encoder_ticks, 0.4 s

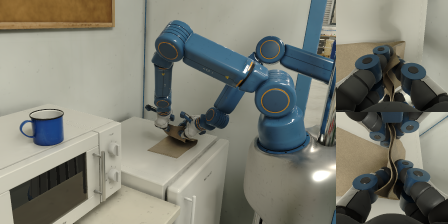R joints -52 83 -1 90 46 -47 21, 459 297 941, 79 33 -52, 61 -59 54, 0, tips 0 -11 118, 15 12 121, -15 10 120. L joints 57 45 28 105 26 3 67, 519 365 947, 58 -23 -78, 58 -55 60, 0, tips 0 5 116, 20 -7 119, -18 -9 120. Torso joints 286. Camera -715 722 1426, 91 -27 -31, -27 -96 5
1461,2987,2041,3072,2570,1512,2290,0,0,-11,118,15,12,121,-15,10,120,2694,2564,2364,3248,2342,2082,2813,0,0,5,116,20,-7,119,-18,-9,120,286

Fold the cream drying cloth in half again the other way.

1407,3060,2043,3001,2652,1480,2227,0,0,9,104,15,-6,111,-15,-6,111,2869,2655,2491,3235,2290,2097,2730,0,0,-11,104,15,6,111,-16,8,110,286
